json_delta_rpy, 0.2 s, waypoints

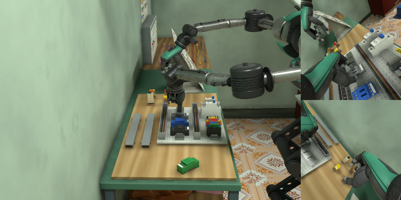R 589 -322 151, 0 1 -100, 94 35 0, 23, tips 15 20 124, 15 73 125, 6 43 75, -10 40 66, -22 39 60. L 544 -93 68, 1 0 -100, 3 100 0, 17, tips 16 -24 124, 15 -67 126, 6 -45 62, -10 -43 56, -22 -42 50. Base. Camera 528 1253 664, 9 -92 -38, -100 -8 -5

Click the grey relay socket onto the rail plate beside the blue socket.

{"right": {"position": {"x": -0.3, "y": 0.2, "z": 0.3}, "thumb": {"thumb_x": -0.4, "thumb_y": -0.2, "thumb_z": 0.0}, "index": {"index_x": -0.2, "index_y": 0.2, "index_z": 0.0}, "middle": {"middle_x": 0.0, "middle_y": 0.0, "middle_z": 0.1}, "ring": {"ring_x": 0.7, "ring_y": 0.0, "ring_z": -0.4}, "little": {"little_x": 0.2, "little_y": 0.0, "little_z": 0.2}}, "left": {"position": {"x": -0.6, "y": 11.0, "z": 18.6}, "rotation": {"roll": 0.0, "pitch": 0.0, "yaw": 1.5}, "grip": 0.27, "thumb": {"thumb_x": 0.1, "thumb_y": 5.4, "thumb_z": 0.0}, "index": {"index_x": 0.0, "index_y": -8.0, "index_z": -1.0}, "middle": {"middle_x": 0.0, "middle_y": 1.0, "middle_z": 6.0}, "ring": {"ring_x": 0.0, "ring_y": 1.0, "ring_z": 2.0}, "little": {"little_x": 1.0, "little_y": 3.0, "little_z": 3.0}}, "base": {"forward": 0.0, "left": 0.1, "turn_left": 0.0}}
